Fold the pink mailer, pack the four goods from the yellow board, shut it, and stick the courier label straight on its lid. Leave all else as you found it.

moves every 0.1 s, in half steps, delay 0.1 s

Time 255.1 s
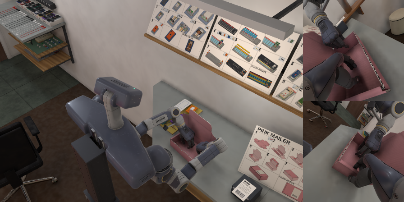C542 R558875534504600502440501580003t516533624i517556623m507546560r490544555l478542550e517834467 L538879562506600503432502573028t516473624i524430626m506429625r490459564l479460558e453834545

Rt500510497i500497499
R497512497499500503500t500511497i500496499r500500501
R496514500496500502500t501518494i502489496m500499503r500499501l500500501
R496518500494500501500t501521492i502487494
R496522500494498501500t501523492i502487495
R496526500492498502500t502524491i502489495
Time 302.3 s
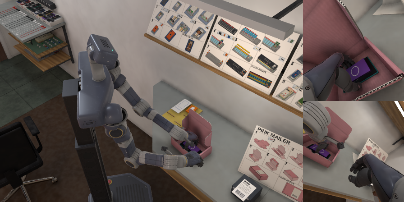C542 R541840497523596516579472555011t515534624i521559626m504559626r488560621l472562610e460841510 L545878556500600500422500437064t515494624i521415626m504415625r487414622l473414609e468828596

L498488501t500497500i500501500r500501500l500499500
L496444500i500501500m500501500e513492505
L487402500500502500500t500498500i500499500m500500501r501500500l500499500
L453408498500514500500i500499500r500499500l500499500
L415438502500526500500r500501500
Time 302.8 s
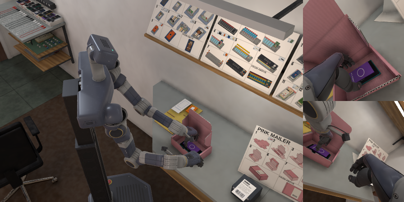C542 R541841497523596516579472555011t515534624i521559626m504559626r488560621l472562610e460841510 L540862555501600500420500441062t515492624i521415626m504415626r488414622l472412609e468829598

L391466517500534500500m500501500r500501500l500501500
L385486538498536501500m500500499r500500499
L394498560497536503500r500499500
L405502581497534503500m500500499r500499500
L420502594496536502500r500500501
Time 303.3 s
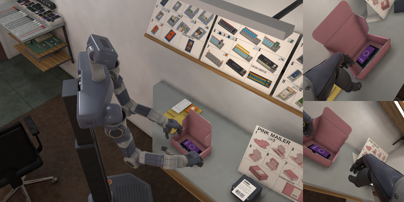C542 R541840497523596516579472555011t515534624i521559626m504559626r488560621l472562610e460841510 L512858568499600498405499470061t515492624i521415626m504415625r488414622l472413609e438842611

L439500601496538500500
L483500607496538500500m500500501
L530502607496538500500r500501500
L563504603497536499500
L581504595497534499500
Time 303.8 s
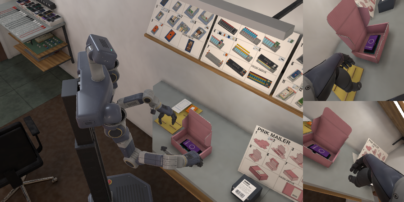C542 R540840497523596516579472555011t515534624i521559626m504559626r488560621l472562610e460841510 L512858596498600493400498505061t515492624i521415626m504415626r488415622l472413609e419842608

L584502591496532502500
L582500590496532500500
L581500588497532499500
L581500588497532499500
L583500589495532498500
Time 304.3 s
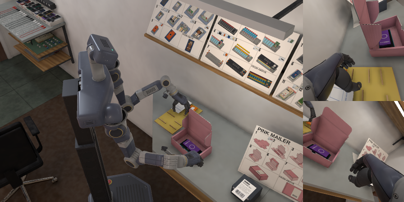C542 R540840498523596516579472555011t515534624i521559626m504559626r488560621l472562610e460841510 L536859621494599491407498536061t515492624i521415626m504415626r488415622l472413609e447838622

L582506587496532500500
L569520574497530499500
L554534559497530499500
L533530538497522499500
L511514515
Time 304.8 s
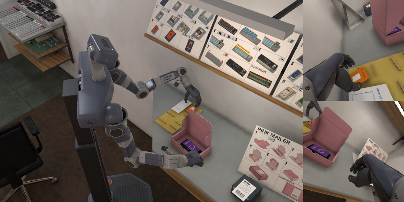C542 R541840498523596515579472555011t515534624i521559626m504559626r488560621l472562610e460841510 L553864640491599488420500560061t515492624i521415626m504415626r488415622l472413609e468823636

hold
hold
hold
hold
hold
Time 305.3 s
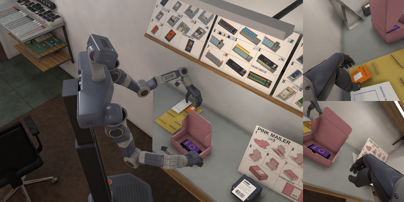C542 R540840498523596516579472555011t515534624i521559626m504559626r488560621l472562610e460841510 L553865640491599488420500560061t515492624i521415626m504415626r488415622l472413609e468823636

L498498496
hold
hold
hold
L497504499
L497532497500498500500
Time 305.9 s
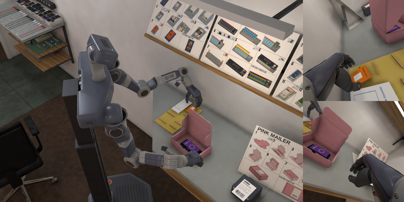C542 R541840498523596516579472555011t515534624i521559626m504559626r488560621l472562610e460841510 L553865639491599489420500560061t515492624i521415626m504415626r488415622l472413609e468823636

L494558496
L495556498500498500500
L497540499t500497501i500503500m500503500r500502500l500502500
L497520499t500493500m500502499
Lt501486499i500506500m500504499
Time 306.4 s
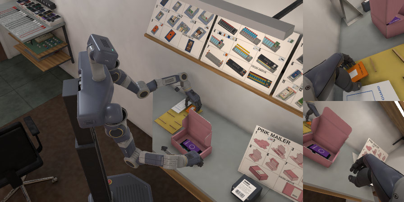C542 R541840498523596516579472555011t515534624i521559626m504559626r488560621l472562610e460841510 L553877639491599488419500559059t515490625i521416625m504416626r488416622l473414609e467825634

L496504500502500499500t501479497i499511499m500505499
Lt500502500i500504500m500500501r500503500l500503500
Lt499499500i500503500m500503500r500506500l500505500
Lt500492499i500506500m500505499
Lt501481497i499510499m500506499r500502499
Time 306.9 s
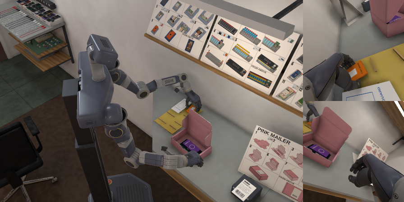C542 R541840497523596516579472555011t515534624i521559626m504559626r488560621l472562610e460841510 L553877639493599488419501559052t515484624i521417625m504418625r488420622l473419609e467825634

Lt501479496i499512499r500502499l500501500
L494504501t500479496i499513499m501507499l500502500
L494498501i500514499m501509499
L494468501
L492434497l500501500
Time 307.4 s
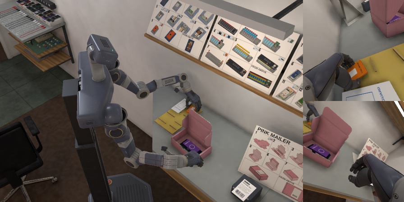C542 R541840497523596516579472555011t515534624i521559626m504559626r488560621l472562610e460841510 L552876639492599488419500559048t516482624i521418625m504419626r487419622l472422609e466825634

L478414481500492500500
L458416458503484501500
L436446433504476500500
L419480416503470501500
L413496408503468501500
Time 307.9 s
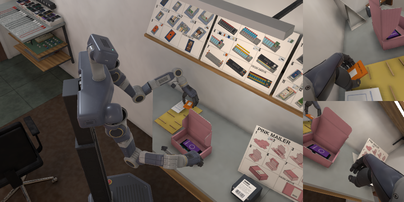C542 R541840498523596516579472555011t515534624i521559626m504559626r488560621l472562610e460841510 L542859628494599490411500547048t515482624i522418625m504419626r487420621l472422609e452836625

L413498408504468500500
L413498408504466500500
L413498408503466501500
L414496410503468501500
L416496409504468500500
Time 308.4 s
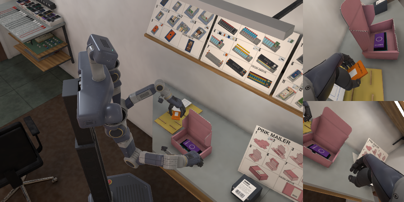C542 R541840497523596516579472555011t515534624i521559626m504559626r488560621l472562610e460841510 L519858603497600492401499516048t515482624i522418625m504419626r487420621l472422609e424843609

L422498404505466502500
L440498400505462502500
L484500395504460500500
L530500393504460500500
L564500404504462500500
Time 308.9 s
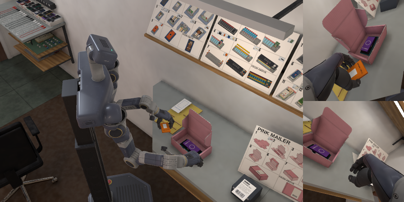C542 R540840497523596516579472555011t515534624i521559626m504559626r488560621l472562610e460841510 L506858575499600496402499481048t515482624i522418625m504419626r487420621l472422609e428843611

L584498415504464500500e679468481
L594498428502464499500e658452460
L603498446502462499500
L610502471500462500500
L608504494497466499500
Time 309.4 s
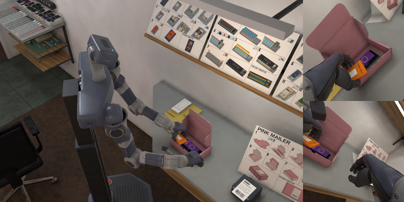C542 R541840497523596516579472555011t515534624i521559626m504559626r488560621l472562610e460841510 L532858555500600501415500448048t516482624i522418625m504419626r487420621l472422609e468830600

L567502506497478499500
L520500506
L500500504
hold
L497506503
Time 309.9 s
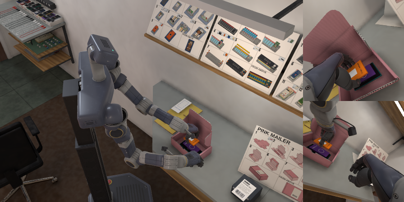C542 R541840497523596516579472555011t515534624i521559626m504559626r488560621l472562610e460841510 L544859555500600500422500437048t515482624i522418625m504419626r487420621l472422609e473825597

L502542504
L502576504
L499574503
L497554503t500484497i499509499m500506498r501501500
L497528503t500495500i500503500m500502500r500501500
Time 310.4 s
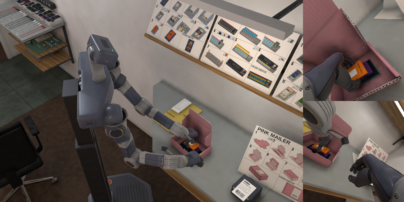C542 R541841497523596516579472555011t515534624i521559626m504559626r488560621l472562610e460841510 L545873556499600500422500437048t515482624i522418625m504419626r487420621l472422609e470828597

Lt500501500i500499500m500499500r500499500l500499500
Lt500501500i500497500m500497501r500498500l500497500
Li500499500m500499500r500499500l500498500
Lt500501500i500498500m500498500r500498500l500498500
Lt500503500i500497500m500497500r500497500l500497500
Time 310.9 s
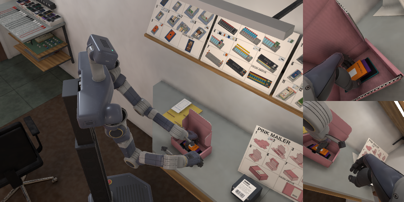C542 R541841497523596516579472555011t515534624i521559626m504559626r488560621l472562610e460841510 L545876556500600500422500437053t515485625i521416625m504417626r488418621l472420609e470828597

R496498502 Lt500503500i500498500r500498500
L498498501t500505500i500501500m500500499l500495500
Lt500503500m500502500
Lt500505500i500499500m500499500r500497500l501497500
Lm500498500
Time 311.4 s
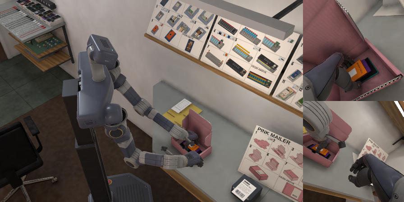C542 R541841497523596516579472555011t515534624i521559626m504559626r488560621l472562610e460841510 L545876556500600500422500437059t515490625i521415625m504416626r488416621l472414609e470828597

Ll500498500
Ll500498500
L496490502
L494446501500502500500
L482406499500504500500
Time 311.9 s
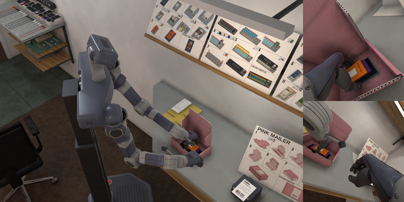C542 R541841497523596516579472555011t515534624i521559626m504559626r488560621l472562610e460841510 L544874556499600500422500437064t515493625i521414625m504413625r488413621l473411609e470828597

L445416499500516500500e487512524
L406448502500528500500e457534540
L388474521500536500500
L388490543500540500500t500503500i500498500m500498500r500497500l500497499
L396500566501538502500
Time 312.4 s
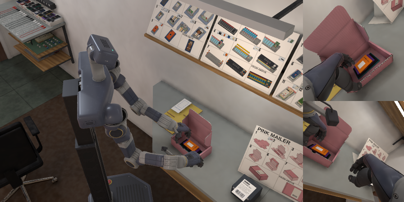C542 R540841497523596516579472555011t515534624i521559626m504559626r488560621l472562610e460841510 L524857558501600500410500457064t515493625i521413625m504413625r488413621l473411609e454837608

L407502581501538502500m500498500r500498500
L421500592500540500500
L438500599500542500500
L474500609500542500500
L509502615502542499500t500503500i500497500m500497500r500497500l500498499
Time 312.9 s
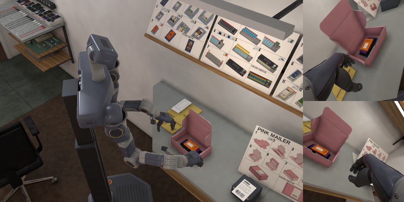C542 R540840497523596516579472555011t515534624i521559626m504559626r488560621l472562610e460841510 L503858582500600499400499493069t515495625i521412625m504411625r488411621l473409608e411841607

L538504615502542499500
L553504610502540499500
L557504608502538499500
L556502606500538500500t500504500i500496500m500496500r500496500l500498499
L553500605500538500500l500497499
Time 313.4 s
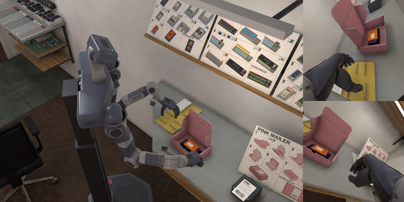C542 R541841498523596516579472555011t515534624i521559626m504559626r488560621l472562610e460841510 L516859613500600500405500531074t515498625i521409625m504408625r488408621l473407607e428843611

L554502607502538499500t500502500i500498500m500498500r500498500
L556504606502536499500l500500501
L557506604499536498500i499499500m500499500l499500500
L549522592499538498500l500499500
L537536575502538499500i500499500l500498499
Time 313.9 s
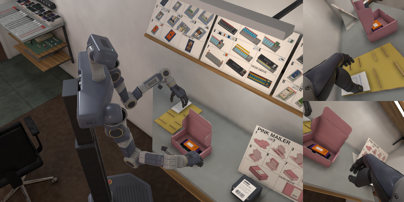C542 R541840498523596516579472555011t515534624i521559626m504559626r488560621l472562610e460841510 L530860640500600499420500560081t515501625i521406626m504405625r488405621l472405607e448837627

L519528542502524499500t500501500r500499500
hold
L497500497
L497498497
L497506499
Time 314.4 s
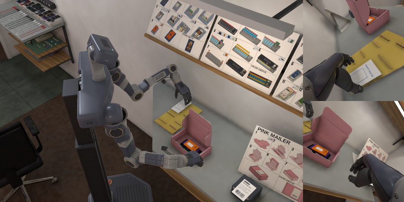C542 R540840498523596516579472555011t515534624i521559626m504559626r488560621l472562610e460841510 L535865650500600500432500573082t515502625i521405626m504404625r488404622l472403606e456831635

L498534501500498500500
L496560502
L496558500500498500500
L497542499t500497500i500503500m500503500r500503500
L497522499t500496500i500502500m500501500l500502501
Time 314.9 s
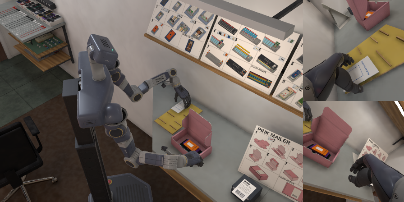C542 R541840498523596515579472555011t515534624i521559626m504559626r488560621l472562610e460841510 L535877651500600499431500572082t515502625i521405626m504404625r488404622l472403606e454832634

Lt500498500i500502500m500502500l500499500
L497500499t500496500i500502500m500502500l500502501
Lt500490501i500506501m500504500r500503500l500504502
Lt500484501i500509501m500506500
Lt500484500i500509500m500507500
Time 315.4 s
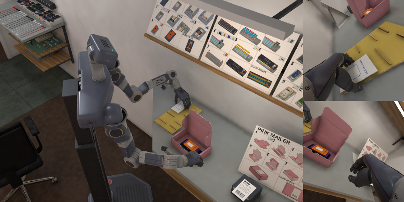C542 R541840498523596516579472555011t515534624i521559626m504559626r488560621l472562610e460841510 L535878651500600500431500572070t515493625i521410626m504407625r488408621l472407608e454832633

Li499509500r500505500l500505501
Lm500505500
Lt501488499i499510500r500503500l500504501
Lt501487499i500510500m500505500
hold
L498494501t500486499i500510500m500505500l500501500
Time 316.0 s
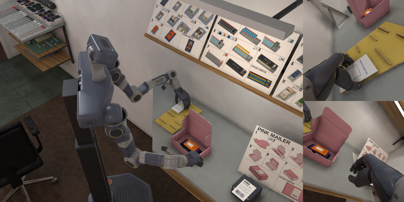C542 R541840498523596516579472555011t515534624i521559626m504559626r488560621l472562610e460841510 L535878650500600499431500572066t516491625i521411626m504410625r487410621l472413609e454833633

L498464501
L496430495500498500500
L486414474500490500500
L471418447500482500500
L456448419500472500500
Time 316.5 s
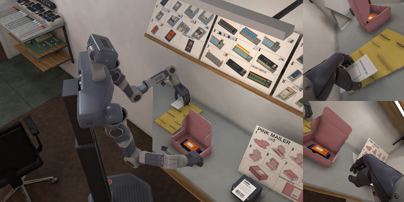C542 R541840498523596515579472555011t515534624i521559626m504559626r488560621l472562610e460841510 L533864647500600500427500568065t515492625i521412626m504411625r487411621l472414609e451835631

L444480398500464500500
L440494389500462500500
L440496389500462500500
L441496391498462501500
L441496391498462501500
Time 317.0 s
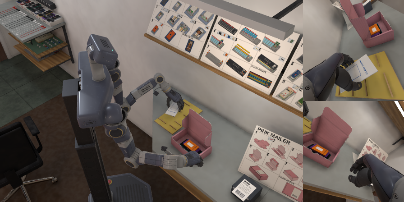C542 R540840497523596516579472555011t515534624i521559626m504559626r488560621l472562610e460841510 L518859619500600500408500540065t515492625i521412626m504411625r487411621l472414609e427843610

L439496392500462500500
L441496393500460500500
L453496389498458501500
L469496386498456501500
L505498387499456503500
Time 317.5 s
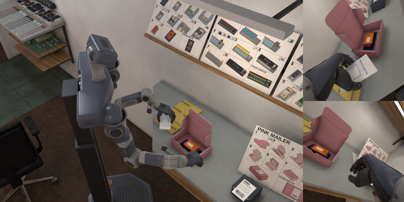C542 R540840497523596516579472555011t515534624i521559626m504559626r488560621l472562610e460841510 L505858591500600500400500507065t515492625i521412626m504411625r487411621l472414609e410841606

L541500393500456500500
L567500407500456500500
L580500416500460500500
L591498429498460501500
L600498445497460499500
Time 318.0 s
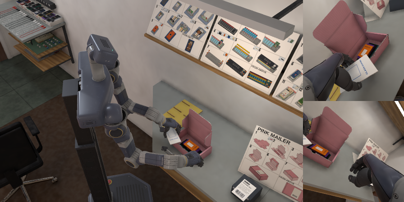C542 R541841498523596515579473555011t515534624i521559626m504559626r488560621l472562610e460841510 L519858561500600501407500463065t515492625i521412626m504411625r487411621l472414609e456837608

L611500468497460499500e603438446
L611504492497462499500e585438454
L573504506497476499500t499485499r500502500
L525502506
L501500506
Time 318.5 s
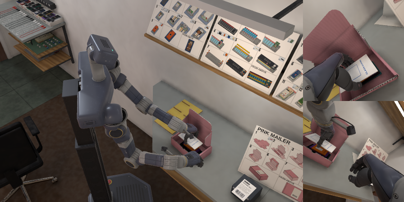C542 R541841497523596516579472555011t515534624i521559626m504559626r488560621l472562610e460841510 L544859555499600500422500437065t515492625i521412626m504411625r487411621l472414609e474825598

hold
hold
hold
hold
L500500504
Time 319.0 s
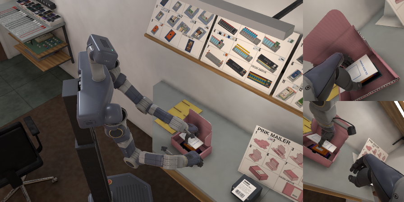C542 R541841497523596516579472555011t515534624i521559626m504559626r488560621l472562610e460841510 L544859555500600500422500437065t515492625i521412626m504411625r487411621l472414609e473825598

hold
hold
hold
hold
L499538503
L499574503
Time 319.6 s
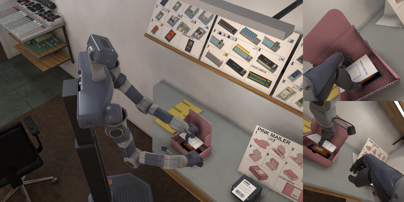C542 R541841497523596516579472555011t515534624i521559626m504559626r488560621l472562610e460841510 L545860556500600499422500437065t515492625i521412626m504411625r487411621l472414609e473825598

L499574503
L499552503
L498526501
Lt501489499i500507500m501503500
Lt501497500i500502500m500501500r500501500
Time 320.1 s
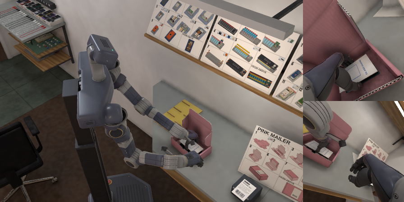C542 R541841497523596516579472555011t515534624i521559626m504559626r488560621l472562610e460841510 L545875556500600500422500437063t514491625i521412626m504413625r487411621l472414609e470827598

Lt500502500i500499500m500497500r500499500l500499500
Li500499500
hold
hold
Lt500502500i500497500m500497500r500498500
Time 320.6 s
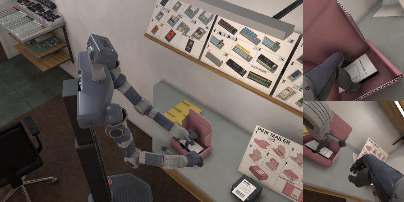C542 R541841497523596516579472555011t515534624i521559626m504559626r488560621l472562610e460841510 L545875556500600500422500437067t515493625i521411626m504410625r487410621l472413609e470827598

Lt500503500
Lr500498500
Lt500501500i500501500
Lt500503500i500498500m500496500r500496500l501497499
Lt500505500i500497500l501494498
Lm500496500
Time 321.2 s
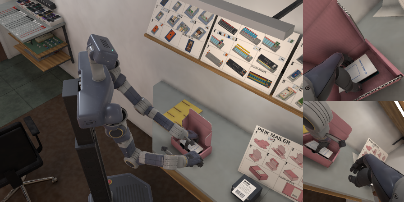C542 R541841497523596516579472555011t515534624i521559626m504559626r488560621l472562610e460841510 L545875556500600500422500437075t515497625i521407626m504407626r487406621l473411609e470827598

Lt500503500m500497500l500496499
L497490503l500497499
L490446502500502500500t500501500l499497499
L480406500500504500500t501498500i500503500m500502500r500503500l500501500
L453420498500512500500t501499500i500501500m501500500
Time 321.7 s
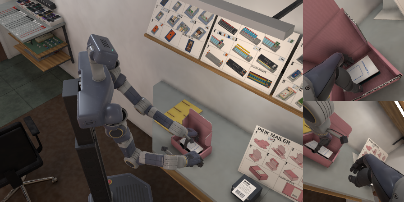C542 R541841497523596516579472555011t515534624i521559626m504559626r488560621l472562610e460841510 L543864556500600500421500439081t515501625i521406626m504404626r487405621l473405607e471827599

L427456499500522500500t501493501i500503501m500502500r500505500l500503501
L416480504500528500500t500497500i500504500m500504500r500504500l500502501
L420488513501532502500t500498499i500503499m500508499r500505500l500505502
L427490527501538502500i500501499m500504500r500504500e436534547
L431490541501542502500t500498500i500503500m500505500r500505500l500506501
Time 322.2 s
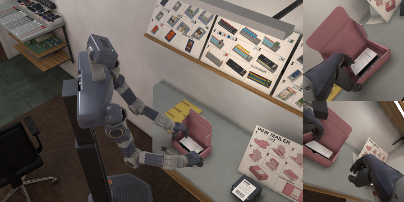C542 R540841497523596516579472555011t515534624i521559626m504559626r488560621l472562610e460841510 L523857558500600500407500463071t515496624i521410625m504411625r487412621l473411609e457836608

L435486550500546500500t500495500i500506500m500505500r500504500
L437484554500548500500r500505500l500504500
L437484554500548500500i500505500m500505500r500505500l500503500
L442486551500546500500t500496500i500504500m500505500
L466490531502528499500t500496500
